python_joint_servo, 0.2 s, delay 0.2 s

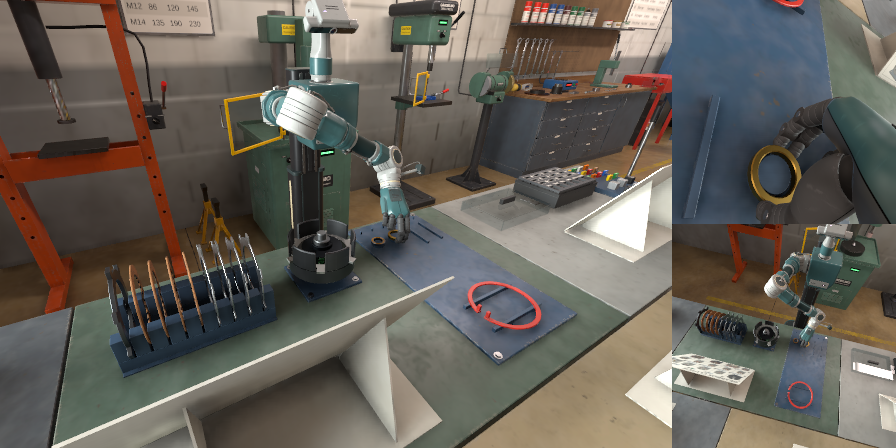R joints 99 14 -120 113 -126 82 -51, 483 26 19, 1 0 -100, 94 -34 1, 48, tips 15 14 124, 24 77 125, 6 76 125, -9 40 59, -21 40 53. Torso joints 695. Base. Camera 1120 -559 524, -75 44 -49, 50 87 2
arm.servo_j([1.735, 0.242, -2.100, 1.972, -2.191, 1.424, -0.899])
arm.gripper.move(0.048)
arm.move_thumb(0.015, 0.014, 0.124)
arm.move_index(0.024, 0.077, 0.125)
arm.move_middle(0.006, 0.076, 0.125)
arm.move_ring(-0.009, 0.040, 0.059)
arm.move_little(-0.021, 0.040, 0.053)
torso.move(0.695)
base.move(0.000, 0.000, 0.000)

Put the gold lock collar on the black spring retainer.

arm.servo_j([1.823, 0.320, -2.061, 2.040, -2.124, 1.436, -0.958])
arm.gripper.move(0.034)
arm.move_thumb(0.016, 0.035, 0.121)
arm.move_index(0.023, 0.065, 0.124)
arm.move_middle(0.006, 0.066, 0.122)
arm.move_ring(-0.010, 0.041, 0.057)
arm.move_little(-0.021, 0.040, 0.052)
